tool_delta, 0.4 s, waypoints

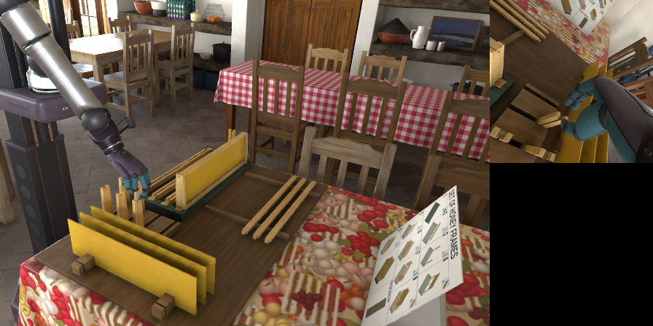R -288 594 950, 0 100 0, 88 0 -48, 24, tips 15 27 124, 23 66 125, 6 66 125, -10 40 66, -22 39 59. Base. Camera 1526, 2 45 89, 100 -5 0

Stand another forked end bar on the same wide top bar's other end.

R500499515500500500499t500500500i500499500m500499500r500500500l500500500 B500500500
